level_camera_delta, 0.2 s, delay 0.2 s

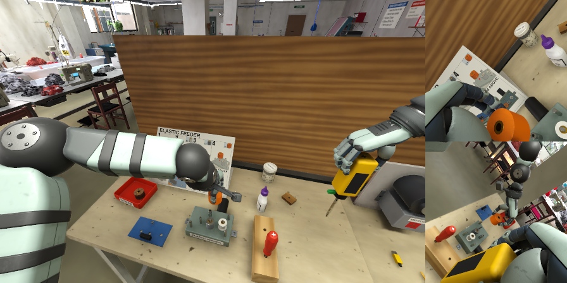R 318 268 280, 0 100 0, -99 0 13, 35, tips 14 10 105, 20 57 105, 5 58 105, -9 58 102. L 9 438 350, 0 100 -1, -27 -1 -96, 37, tips 13 -12 104, 20 -61 106, 5 -62 105, -9 -36 47. Base. Camera 672, 0 56 83, 100 0 0

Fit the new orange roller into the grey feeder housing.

R496498501500500500485t502546483i497475489m499487495r500495499 L497500501500500500485t501488498i499504500m500505499r500500500 B500501500
